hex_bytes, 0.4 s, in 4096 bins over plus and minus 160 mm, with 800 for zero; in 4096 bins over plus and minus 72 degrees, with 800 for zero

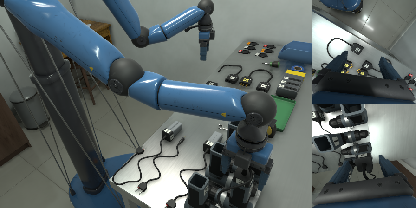R 174 559 399, -1 100 0, 80 1 -60, 85. L 189 565 1137, 0 100 0, 28 0 96, 94. Base. Camera 1547, -6 60 80, 99 10 0

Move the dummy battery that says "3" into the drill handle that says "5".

7FC8017BB800800800011800800800800800800000800800800
